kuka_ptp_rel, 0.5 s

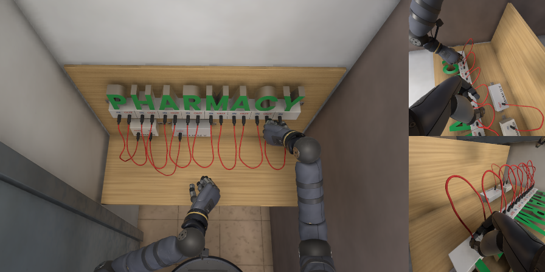R joints 30 14 -7 100 29 -83 -108, 647 -224 300, 82 -28 -50, -1 87 -50, 0, tips 17 37 125, 16 54 126, 6 44 68, -10 41 61, -21 40 55. L joints 16 16 -56 133 -23 -85 -23, 440 44 295, 71 42 -57, -51 86 1, 10, tips 15 -29 125, 16 -65 125, 6 -43 74, -10 -41 66, -21 -39 60. Torso joints 896. Base. Camera 190 21 1287, 39 1 -92, 2 -100 0

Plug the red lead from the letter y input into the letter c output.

R: PTP_REL {A1 -1.09, A2 0.22, A3 0.08, A4 2.33, A5 -0.03, A6 -0.85, A7 0.81}
L: PTP_REL {A1 -0.16, A2 0.02, A3 -0.21, A4 0.36, A5 -0.34, A6 -0.21, A7 -0.01}
L: GRIP(10.3)
